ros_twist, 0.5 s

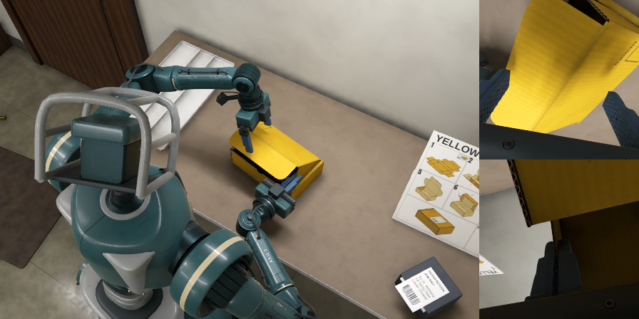R 470 -108 115, 99 0 -13, 0 100 0, 2. L 473 37 195, -3 -21 -98, 97 23 -8, 103. Base. Camera -147 -510 1366, 38 38 -84, 67 -74 -4

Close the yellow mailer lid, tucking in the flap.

right_twist: {linear: {x: 0.000, y: 0.000, z: 0.000}, angular: {x: 0.00, y: 0.00, z: 0.00}}
right_gripper: {position: 0.000}
left_twist: {linear: {x: 0.027, y: -0.077, z: -0.049}, angular: {x: 0.27, y: 0.39, z: -0.43}}
left_gripper: {position: 0.104}
cmd_vel: {linear: {x: 0.000, y: 0.000}, angular: {z: 0.000}}
